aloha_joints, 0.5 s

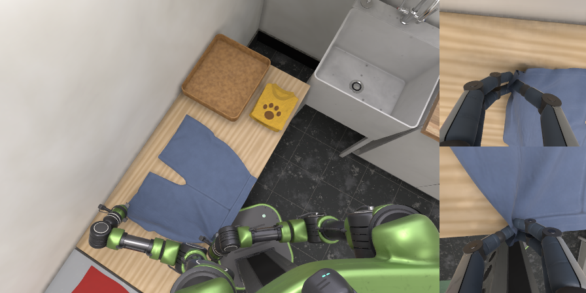R joints -79 -4 102 26 -72 120, 133 198 55, 15 6 -99, 69 -72 6, 0, tips 0 -5 142, 12 8 144, -12 9 144. L joints 59 6 96 41 -102 78, 373 552 78, 12 12 -99, 66 -75 -1, 0, tips 0 5 142, 12 -8 145, -12 -8 144. Torso joints 698. Base. Camera 239 137 1373, 23 -6 -97, -29 -96 0
[1.022, 0.099, 1.668, 0.722, -1.782, 1.361, 0.00, 0.000, 0.005, 0.142, 0.012, -0.008, 0.145, -0.012, -0.008, 0.144, -1.381, -0.061, 1.789, 0.458, -1.253, 2.088, 0.00, 0.000, -0.005, 0.142, 0.012, 0.008, 0.144, -0.012, 0.009, 0.144, 0.698, 0.000, 0.000, 0.000]

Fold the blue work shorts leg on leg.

[0.931, 0.094, 1.911, 0.756, -1.863, 1.582, 0.00, 0.000, -0.002, 0.139, 0.012, -0.001, 0.142, -0.012, -0.002, 0.143, -1.336, -0.124, 1.986, 0.449, -1.334, 2.081, 0.00, 0.000, 0.014, 0.130, 0.012, -0.010, 0.135, -0.012, -0.007, 0.136, 0.698, 0.000, 0.000, 0.000]
